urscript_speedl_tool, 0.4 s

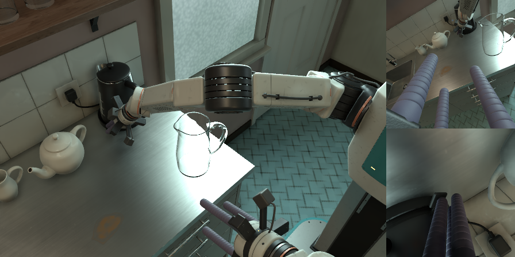R -299 914 855, -60 76 24, -36 1 -93, 10. L 43 617 346, -59 38 71, 80 19 57, 60. Camera 963, 0 73 68, 100 0 0

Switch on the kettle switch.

speedl(in_tool([-0.004, 0.000, -0.004, -0.01, 0.01, 0.01]), a=5) # right
rq_move(235) # right
speedl(in_tool([0.000, 0.000, 0.000, 0.00, 0.00, 0.00]), a=5) # left
rq_move(123) # left
